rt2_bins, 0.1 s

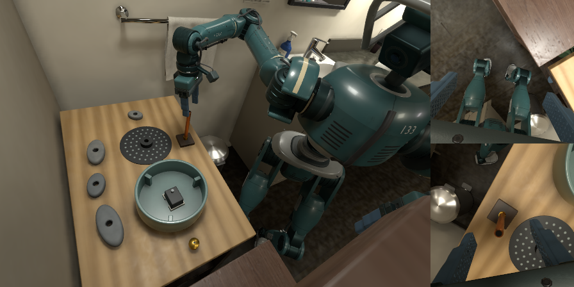R 90 -486 188, 0 17 -98, 100 1 0, 69. L 357 50 284, 0 0 -100, 0 -100 0, 110. Base. Camera 622 -310 640, -68 -7 -73, -32 92 20

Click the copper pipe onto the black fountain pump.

0 127 128 128 128 128 129 95 128 128 128 128 128 128 0 128 128 128
